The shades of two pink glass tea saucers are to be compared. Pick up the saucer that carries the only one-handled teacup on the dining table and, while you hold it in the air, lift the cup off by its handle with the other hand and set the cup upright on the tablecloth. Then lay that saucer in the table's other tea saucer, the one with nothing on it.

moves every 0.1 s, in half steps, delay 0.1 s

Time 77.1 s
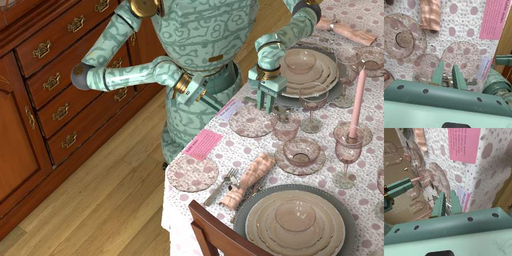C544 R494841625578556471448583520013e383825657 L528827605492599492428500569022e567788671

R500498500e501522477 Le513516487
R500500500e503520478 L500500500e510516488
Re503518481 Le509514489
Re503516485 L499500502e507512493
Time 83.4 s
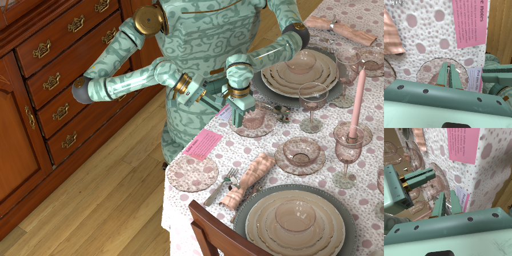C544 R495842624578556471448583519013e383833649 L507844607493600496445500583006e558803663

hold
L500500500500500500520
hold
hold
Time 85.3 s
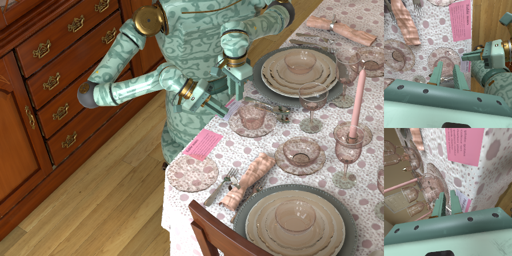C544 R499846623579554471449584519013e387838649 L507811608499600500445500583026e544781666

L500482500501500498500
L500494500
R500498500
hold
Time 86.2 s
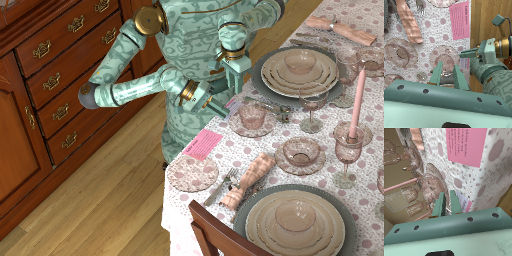C544 R499847622579554471449584518013e388839649 L507806608500600500445500583026e538777668

R522506493
R520506494
R518504495
R516504494
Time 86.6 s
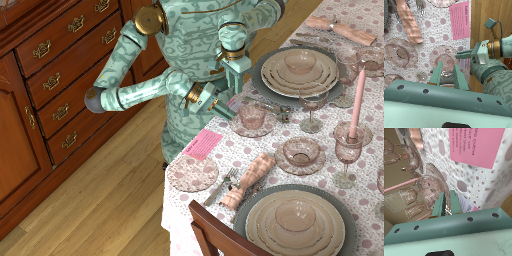C544 R504849621579554472449584518013e393842647 L507807608500600500445500583026e538777668

R512502496
R508500498
hold
hold
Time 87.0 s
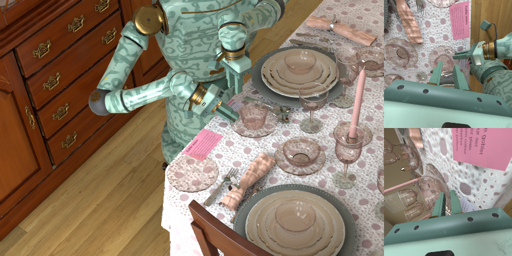C544 R507849619579554471449584518013e396844646 L507807608500600500445500583026e538777668

hold
R502500501
R504500501
R506502499
R506502499
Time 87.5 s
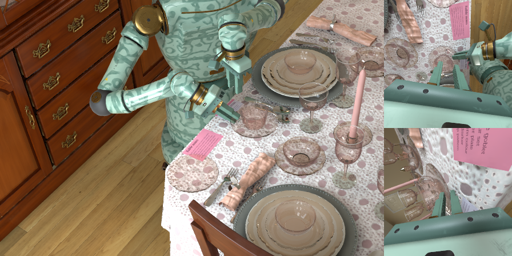C544 R508850619579554471449584518013e396844645 L507807608500600500445500583026e538777668

hold
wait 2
R503502499498500499487
hold
hold
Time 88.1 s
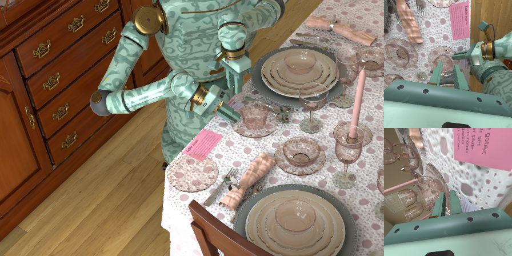C544 R508850619579554471450584518012e397844645 L507806608500600500445500583026e538777668

R502500501
hold
hold
hold
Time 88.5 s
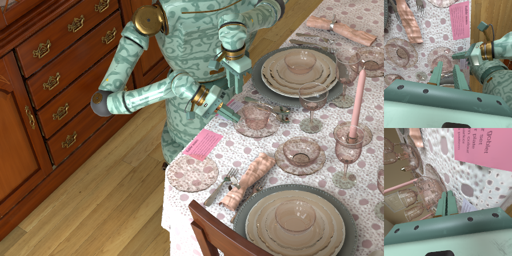C544 R508850619580553471450585517002e397845646 L507807608500600500445500583026e538777668

R499496502
R499492502501500498500
R499486502499500497500
R499482502497500493500
R499482502497500493500
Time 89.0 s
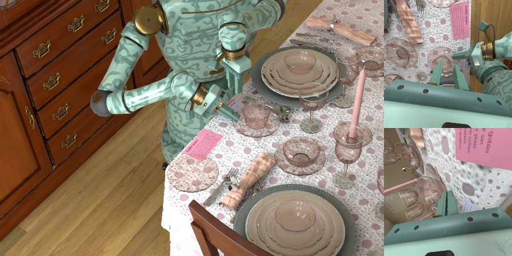C544 R508849619580553471451585518002e397844645 L507807608500600500445500583026e538777668

R499486502497500493500
hold
hold
hold
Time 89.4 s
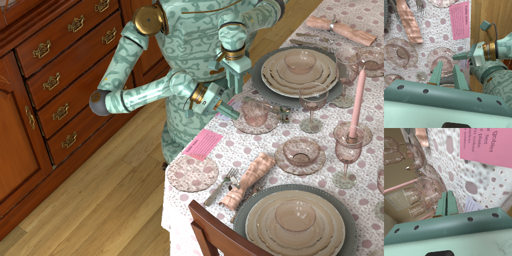C544 R508847619582550471453587517002e396844646 L507807608500600500445500583026e538777668

R499494502 L501502503
R499488502 L502504501
R499478502 L502508501
R498470503 L502514501
R498460503 L504518501500502500500
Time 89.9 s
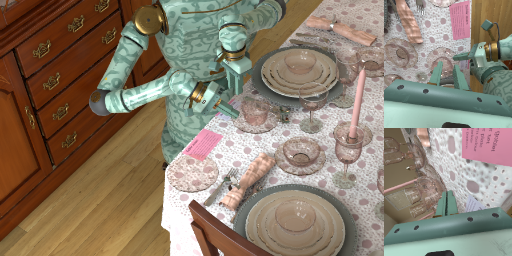C544 R508845619582550471453587517002e396843645 L507808608500600500445500583026e539778667

R498454503 L506520499
R498454503 L504520501499502502500
R499462502 L504516501
R500472500 L504510501
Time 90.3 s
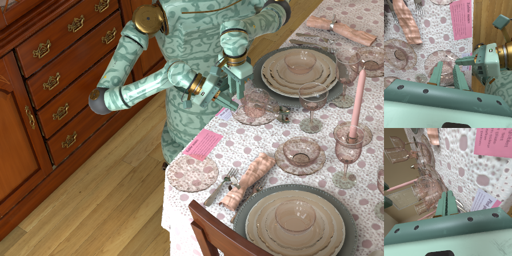C544 R507836620582550471453587517002e397839642 L508812608500600500446500584026e543781666

R500480500 L502506501
hold
hold
hold
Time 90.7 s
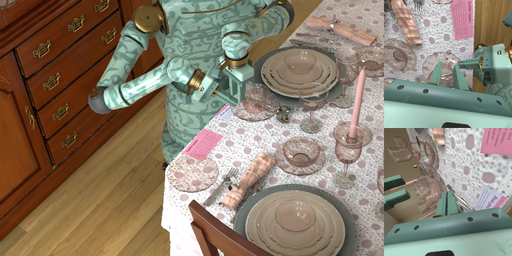C544 R507833619582550471453587517002e397837640 L509814607500600500446500584026e545782666

L500506500
L503518499500498500500
L504532501500496500500
R501496503 L503542499
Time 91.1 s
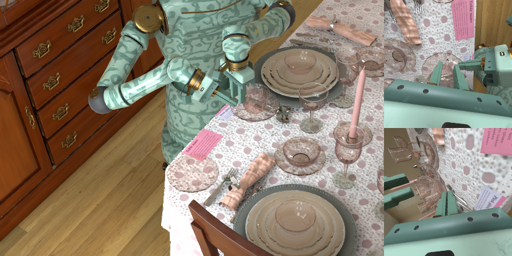C544 R507833619582550471453587517002e397837640 L509817607500600500445500583026e546783665

L502542501498498499500
L501534503
L501522503
L500512500
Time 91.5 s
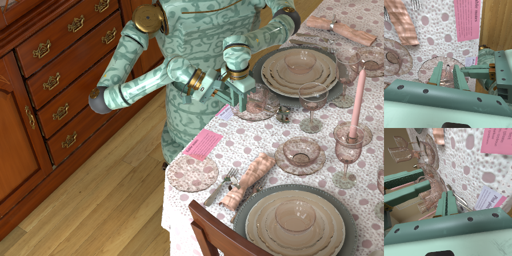C544 R507833620582550471453587517002e397837640 L509825607500600500444501583026e550789664

hold
L499500502
hold
L501498503500500500474
hold
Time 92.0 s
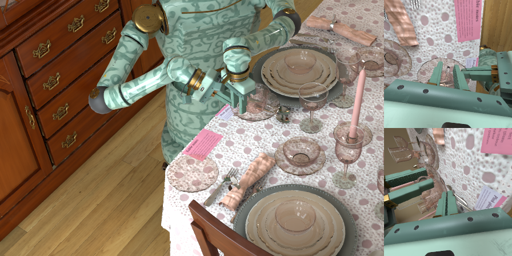C544 R507833620582550471453587517002e397837640 L509826607500600499444501583026e550790664

L499498502
hold
hold
hold
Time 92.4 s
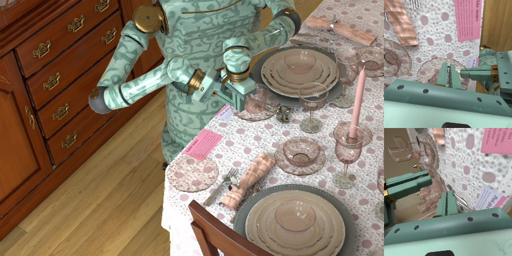C544 R507833620582550471453587517002e397837640 L509826607500600500444500583006e550790664

L501496503
L499492502
L499484502
R497498501 L499478502
R495498497500500500500 L502472501
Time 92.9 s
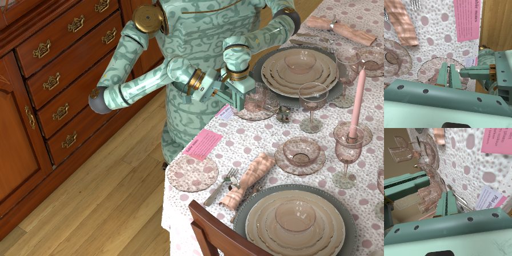C544 R507832620582549471454587516002e397837640 L509825607500600500444500583006e550789664

R490498493 L502468501501500498500
R477498480502500501500 L499468502
R461500465 L498472503
R445502449501498503500 L501484503
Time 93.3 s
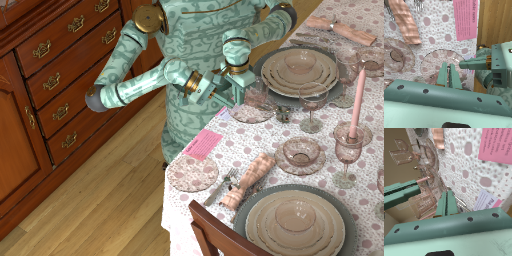C544 R504832616582550471453586517002e395835641 L509818607500600500444500583006e547785665

R432502436501496503500
R425502429501498503500 L497514501
R423500428501498503500 L496532499
R423502428501498506500e476484515 L496550499
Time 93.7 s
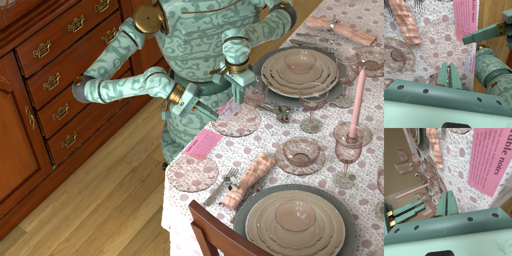C544 R492833604581552473451585517002e384829646 L509818607501600500444500583006e547785665

R423502428501498506500 L496560499
R423502428499498504500 L494566501
R421500427499498504500 L494562501
R423500428501498503500 L496548502
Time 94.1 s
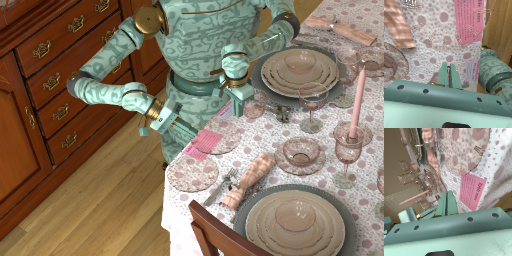C544 R473834587580555476447583516002e380826649 L508833606501600500444500583006e549793663

R425500429501498503500 L497534501
R432502436499498504500 L499518502
R443500445 L499506502
R460500462501500503500
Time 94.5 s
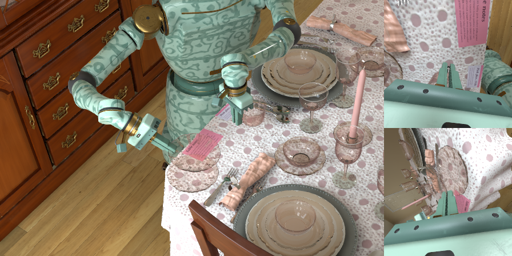C544 R457835573579557478445582516002e382825647 L507840606501600500444500583006e550798663

R477500477 L499498502
R489498491
hold
hold
